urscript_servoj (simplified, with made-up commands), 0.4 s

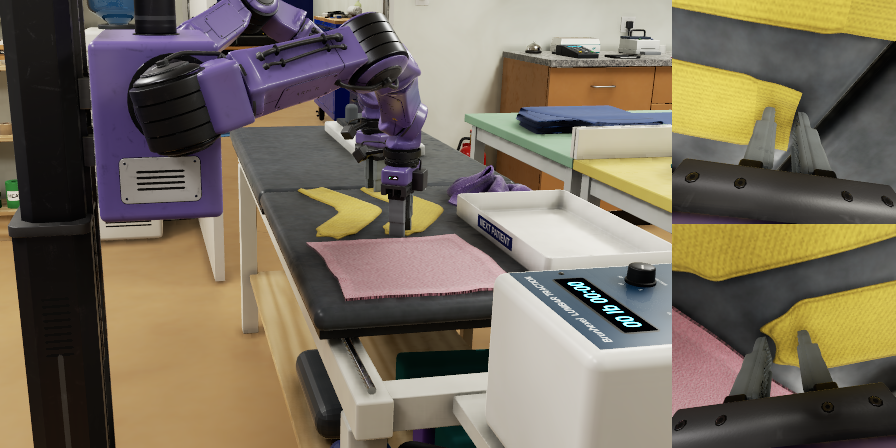R joints 106 -14 55 66 -37 -72 123, 483 127 13, 2 3 -100, 58 82 4, 30. L joints 130 45 8 81 -26 -60 35, 527 464 14, 2 -3 -100, -36 93 -4, 21. Torso joints 598. Base. Camera 38 -1263 439, 22 94 -28, 98 -22 1
right: servoj([1.8526, -0.2483, 0.9580, 1.1578, -0.6489, -1.2616, 2.1451])
right: rq_move(173)
left: servoj([2.2747, 0.7834, 0.1421, 1.4175, -0.4614, -1.0506, 0.6116])
left: rq_move(198)
set_torso([0.598])
set_base([0.000, 0.000, 0.0000])

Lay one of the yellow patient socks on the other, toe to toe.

right: servoj([1.8306, -0.2804, 0.9560, 1.0960, -0.6433, -1.2712, 2.1316])
right: rq_move(222)
left: servoj([2.2650, 0.7772, 0.1522, 1.4180, -0.4544, -1.0423, 0.6122])
left: rq_move(227)
